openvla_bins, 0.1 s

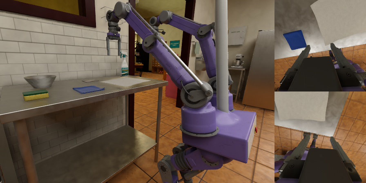R 139 -332 1104, -2 97 25, 62 -19 76, 73. L -167 -270 927, -2 97 25, 79 -14 60, 73. Camera 1102, 2 -97 -25

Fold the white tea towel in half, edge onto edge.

124 130 132 128 106 122 220 127 129 130 128 147 133 220
